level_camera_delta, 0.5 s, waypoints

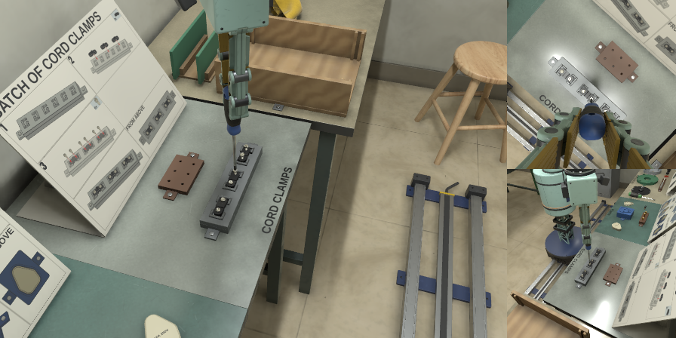R -31 510 672, 0 100 0, -30 0 95, 32. Camera 726, 0 71 70, 100 0 0

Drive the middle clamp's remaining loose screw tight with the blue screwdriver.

R501504499500517500468
